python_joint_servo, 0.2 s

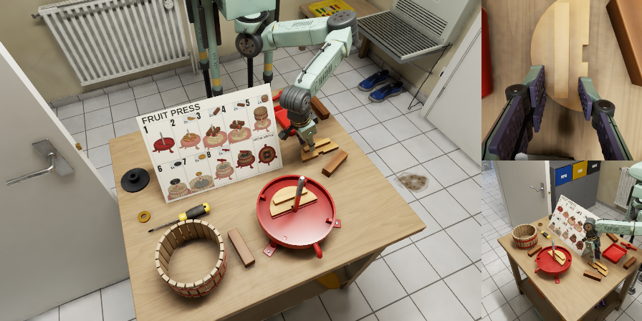R joints -46 109 92 106 -99 -100 -151, 698 16 59, -2 33 -94, 100 5 0, 35. Torso joints 589. Base. Camera 1252 -422 857, -58 19 -80, 36 93 -4
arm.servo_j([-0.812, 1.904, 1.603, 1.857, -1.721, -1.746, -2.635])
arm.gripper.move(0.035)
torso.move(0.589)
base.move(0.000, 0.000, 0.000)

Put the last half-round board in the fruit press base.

arm.servo_j([-0.822, 1.884, 1.626, 1.870, -1.695, -1.727, -2.637])
arm.gripper.move(0.010)
